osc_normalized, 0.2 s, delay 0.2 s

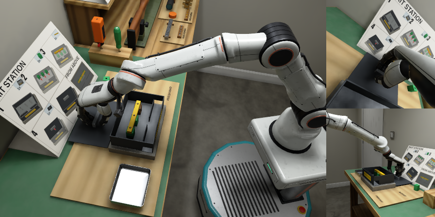R 825 -155 46, 5 -2 -100, 93 -37 5, 24, tips 21 44 176, 33 89 178, 9 89 178, -14 58 92, -31 55 84. Base. Camera 740 451 852, -17 -60 -78, -98 20 6

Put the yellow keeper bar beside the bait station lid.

[-0.017, -0.002, 0.188, 0.000, 0.000, 0.000, 0.66, 0.000, 0.000, 0.000, 0.000, 0.000, 0.000, 0.000, 0.000, 0.000, 0.000, 0.000, 0.000, 0.000, 0.000, 0.000, 0.000, 0.000, 0.000]
